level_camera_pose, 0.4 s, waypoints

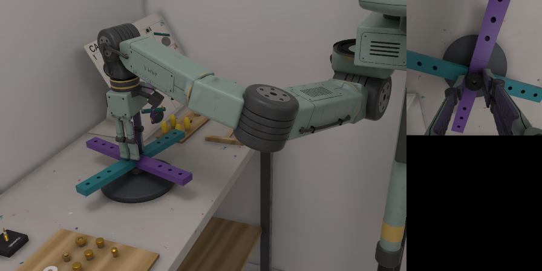R -186 500 948, 0 100 0, -38 0 -93, 32. Camera 595, -2 45 89, 100 5 0
R453625487500600500462500407032

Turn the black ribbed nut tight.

R453625487500600500461500408022
